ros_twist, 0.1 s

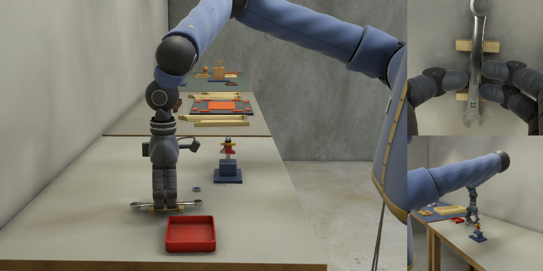R 703 192 16, 0 -1 -100, -23 97 0, 14, tips 0 -20 159, 15 16 160, -15 16 160. Base. Camera 447 1229 440, 15 -96 -23, -99 -15 -1

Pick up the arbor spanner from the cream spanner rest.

twist: {linear: {x: 0.000, y: 0.000, z: 0.000}, angular: {x: 0.00, y: 0.00, z: 0.00}}
gripper: {position: 0.006}
thumb: {thumb_x: 0.000, thumb_y: 0.019, thumb_z: 0.009}
index: {index_x: 0.000, index_y: -0.014, index_z: 0.000}
middle: {middle_x: 0.000, middle_y: -0.014, middle_z: 0.000}
cmd_vel: {linear: {x: 0.000, y: 0.000}, angular: {z: 0.00}}
